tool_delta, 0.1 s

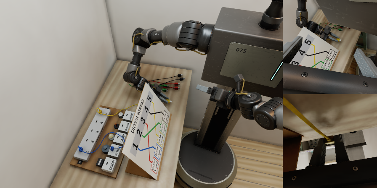R 104 1016 792, 77 61 -18, 23 0 97, 19. L 258 671 562, -42 50 76, 82 57 8, 110. Base. Camera 1058, -4 77 64, 100 6 0

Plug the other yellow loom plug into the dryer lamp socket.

R489500485500499500481 L500500500 B500500500
